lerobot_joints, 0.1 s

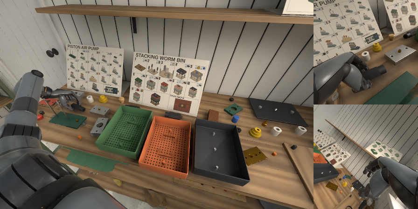R joints -33 63 77 118 132 -77 -28, 362 -441 362, 43 37 -82, 64 52 57, 44, tips 16 16 123, 26 76 124, 6 77 125, -13 40 66. L joints 2 65 37 48 85 -84 -39, 364 737 20, 4 -36 -93, -99 -11 0, 27, tips 17 -26 123, 26 -69 125, 6 -68 124, -13 -40 62. Torso joints 623. Base. Head 30 42. Camera 122 41 534, 64 37 -67, 50 -87 0
{"right_j1.pos": -32.7, "right_j2.pos": 63.4, "right_j3.pos": 77.3, "right_j4.pos": 117.7, "right_j5.pos": 132.4, "right_j6.pos": -76.6, "right_j7.pos": -28.1, "right_grip.pos": 46, "right_thumb_x.pos": 16.1, "right_thumb_y.pos": 16.3, "right_thumb_z.pos": 123.0, "right_index_x.pos": 26.2, "right_index_y.pos": 76.3, "right_index_z.pos": 124.2, "right_middle_x.pos": 5.6, "right_middle_y.pos": 77.0, "right_middle_z.pos": 124.6, "right_ring_x.pos": -13.1, "right_ring_y.pos": 40.4, "right_ring_z.pos": 66.3, "left_j1.pos": 1.6, "left_j2.pos": 64.8, "left_j3.pos": 37.2, "left_j4.pos": 47.7, "left_j5.pos": 85.0, "left_j6.pos": -84.2, "left_j7.pos": -39.0, "left_grip.pos": 28, "left_thumb_x.pos": 16.7, "left_thumb_y.pos": -25.7, "left_thumb_z.pos": 123.2, "left_index_x.pos": 25.6, "left_index_y.pos": -69.4, "left_index_z.pos": 124.6, "left_middle_x.pos": 5.6, "left_middle_y.pos": -68.2, "left_middle_z.pos": 124.2, "left_ring_x.pos": -13.2, "left_ring_y.pos": -40.3, "left_ring_z.pos": 61.9, "t1.pos": 622.7, "forward.pos": 0.0, "left.pos": 0.0, "turn_left.pos": 0.0, "pan.pos": 29.9, "tilt.pos": 42.0}

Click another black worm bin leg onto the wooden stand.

{"right_j1.pos": -32.7, "right_j2.pos": 63.4, "right_j3.pos": 77.3, "right_j4.pos": 117.8, "right_j5.pos": 132.3, "right_j6.pos": -76.6, "right_j7.pos": -28.1, "right_grip.pos": 46, "right_thumb_x.pos": 15.7, "right_thumb_y.pos": 15.6, "right_thumb_z.pos": 123.0, "right_index_x.pos": 26.7, "right_index_y.pos": 77.1, "right_index_z.pos": 124.1, "right_middle_x.pos": 5.6, "right_middle_y.pos": 77.6, "right_middle_z.pos": 124.1, "right_ring_x.pos": -13.4, "right_ring_y.pos": 41.1, "right_ring_z.pos": 65.6, "left_j1.pos": 1.7, "left_j2.pos": 64.8, "left_j3.pos": 37.0, "left_j4.pos": 47.5, "left_j5.pos": 84.9, "left_j6.pos": -84.2, "left_j7.pos": -39.1, "left_grip.pos": 12, "left_thumb_x.pos": 18.8, "left_thumb_y.pos": -46.0, "left_thumb_z.pos": 118.1, "left_index_x.pos": 24.6, "left_index_y.pos": -55.9, "left_index_z.pos": 121.1, "left_middle_x.pos": 5.6, "left_middle_y.pos": -57.6, "left_middle_z.pos": 120.6, "left_ring_x.pos": -13.2, "left_ring_y.pos": -40.3, "left_ring_z.pos": 59.0, "t1.pos": 622.7, "forward.pos": 0.0, "left.pos": 0.0, "turn_left.pos": 0.0, "pan.pos": 29.9, "tilt.pos": 42.0}
